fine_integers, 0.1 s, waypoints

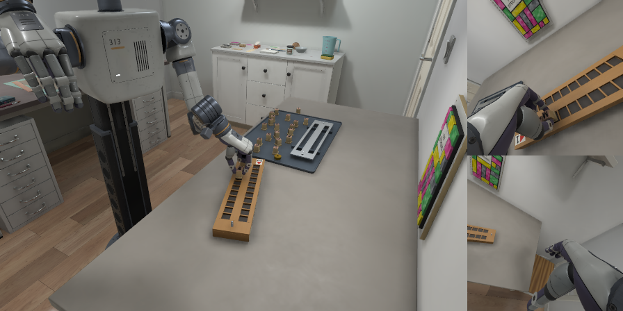R 469 -328 1261, 0 0 -100, 100 0 0, 96, tips 15 -12 123, 21 106 124, 4 106 125, -13 107 122, -28 104 102. L 519 106 916, 0 0 -100, -81 -59 0, 6, tips 16 -32 124, 17 -59 125, 7 -45 63, -10 -43 56, -22 -42 51. Base. Camera 1046 -487 1434, -59 63 -50, 73 69 1
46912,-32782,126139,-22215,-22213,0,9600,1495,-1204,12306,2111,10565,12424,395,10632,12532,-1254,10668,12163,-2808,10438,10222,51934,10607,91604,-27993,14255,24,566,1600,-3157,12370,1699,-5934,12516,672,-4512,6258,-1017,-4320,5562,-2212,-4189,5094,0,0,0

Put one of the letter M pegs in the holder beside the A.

46880,-32723,126139,-22214,-22213,0,9600,1492,-1200,12307,2112,10562,12425,393,10631,12533,-1256,10666,12164,-2809,10436,10223,52064,10499,91152,-27725,14760,22,0,1821,-4745,11865,1871,-4436,11972,673,-4513,6249,-1028,-4346,5536,-2172,-4193,5109,-12,37,-3
